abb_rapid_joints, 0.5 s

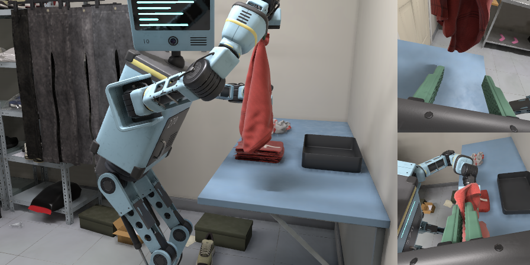R joints 132 29 -48 73 132 -95 -29, 465 -97 1372, -14 83 -54, 99 17 0, 6. L joints 94 54 -63 120 120 -48 -40, 430 67 1056, -3 -90 -43, -100 3 -1, 61. Torso joints 411. Base. Camera 647 -1427 1361, -29 93 -25, 96 29 0
T_ROB_R: MoveAbsJ [132.1,29.4,-48.5,72.7,131.7,-94.7,-29.5], vmax, fine, tool0;
T_ROB_R: g_MoveTo 6.5;
T_ROB_L: MoveAbsJ [94.3,54.1,-63.3,119.9,119.9,-48.5,-40.5], vmax, fine, tool0;
T_ROB_L: g_MoveTo 61.1;
Set_torso [411.2];
Set_base [0.0,0.0,0.0];

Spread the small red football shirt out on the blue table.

T_ROB_R: MoveAbsJ [132.1,29.5,-48.4,72.6,131.8,-94.7,-29.5], vmax, fine, tool0;
T_ROB_R: g_MoveTo 4.2;
T_ROB_L: MoveAbsJ [94.2,53.0,-64.0,121.3,118.0,-45.8,-38.2], vmax, fine, tool0;
T_ROB_L: g_MoveTo 58.1;
